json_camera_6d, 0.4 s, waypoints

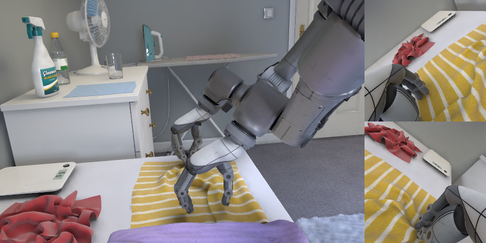R 15 102 888, 4 96 28, -100 5 -1, 0, tips 18 45 133, 26 56 136, 9 57 136, -11 52 132. L 53 166 660, 4 95 29, 100 -6 5, 61, tips 12 -12 134, 25 -90 135, 7 -89 135, -12 -90 132. Base. Camera 581, -6 -95 -29
{"right": {"position": [0.015, 0.102, 0.888], "rotation": [0.022, 0.281, -0.959, -0.999, 0.045, -0.010], "gripper": 0.000, "thumb": [0.018, 0.045, 0.133], "index": [0.026, 0.056, 0.136], "middle": [0.009, 0.057, 0.136], "ring": [-0.011, 0.052, 0.132]}, "left": {"position": [0.053, 0.166, 0.660], "rotation": [-0.068, -0.291, 0.954, 0.997, -0.059, 0.054], "gripper": 0.061, "thumb": [0.012, -0.012, 0.134], "index": [0.025, -0.090, 0.135], "middle": [0.007, -0.089, 0.135], "ring": [-0.012, -0.090, 0.132]}, "base": [0.000, 0.000, 0.000]}

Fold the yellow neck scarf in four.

{"right": {"position": [0.015, 0.102, 0.888], "rotation": [0.022, 0.281, -0.960, -0.999, 0.045, -0.010], "gripper": 0.000, "thumb": [0.023, 0.083, 0.112], "index": [0.019, 0.031, 0.123], "middle": [0.006, 0.042, 0.129], "ring": [-0.011, 0.052, 0.132]}, "left": {"position": [0.053, 0.175, 0.663], "rotation": [-0.068, -0.291, 0.954, 0.997, -0.059, 0.053], "gripper": 0.061, "thumb": [0.012, -0.012, 0.134], "index": [0.025, -0.090, 0.135], "middle": [0.007, -0.089, 0.135], "ring": [-0.012, -0.090, 0.132]}, "base": [0.000, 0.000, 0.000]}
